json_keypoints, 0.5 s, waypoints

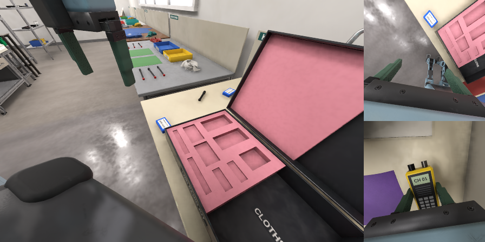R 556 -580 81, 0 -1 -100, 80 -60 0, 55. L 366 276 320, 0 0 -100, 0 -100 0, 110. Base. Head 25 44. Camera 211 35 422, 65 30 -70, 42 -91 0
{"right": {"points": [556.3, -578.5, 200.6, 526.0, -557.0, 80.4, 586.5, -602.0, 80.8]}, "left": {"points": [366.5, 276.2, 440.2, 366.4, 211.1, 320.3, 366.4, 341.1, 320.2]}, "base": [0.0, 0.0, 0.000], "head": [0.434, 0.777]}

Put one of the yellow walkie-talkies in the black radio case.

{"right": {"points": [391.8, -540.9, 256.3, 375.8, -513.6, 136.0, 406.2, -571.5, 136.6]}, "left": {"points": [365.7, 275.8, 440.7, 365.7, 210.8, 320.7, 365.7, 340.8, 320.7]}}
